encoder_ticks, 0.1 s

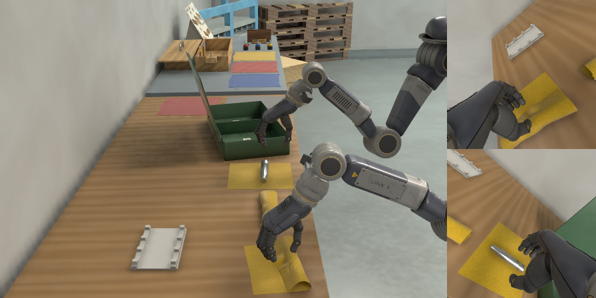R joints -23 41 16 92 -15 -95 1, 575 -116 952, -1 0 -100, 100 0 -1, 50, tips 15 14 124, 21 79 126, 4 79 125, -12 80 122, -28 81 109. L joints 52 50 -50 80 34 -81 9, 571 366 888, -11 -2 -99, -99 -12 11, 32, tips 16 -25 123, 21 -71 125, 4 -74 125, -12 -73 121, -27 -75 109. Torso joints 565. Base. Camera 621 1350 1542, 7 -92 -38, -100 -6 -4
1783,2520,2234,3096,1876,972,2060,50,15,14,124,21,79,126,4,79,125,-12,80,122,-28,81,109,2636,2615,1483,2956,2438,1121,2146,32,16,-25,123,21,-71,125,4,-74,125,-12,-73,121,-27,-75,109,565,0,0,2048

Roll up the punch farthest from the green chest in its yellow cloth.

1783,2521,2234,3095,1876,971,2060,50,15,15,124,21,79,126,4,79,125,-12,80,122,-27,81,109,2686,2563,1468,3028,2420,1155,2128,26,15,-26,123,21,-69,125,4,-71,124,-12,-73,121,-27,-75,109,564,0,0,2048
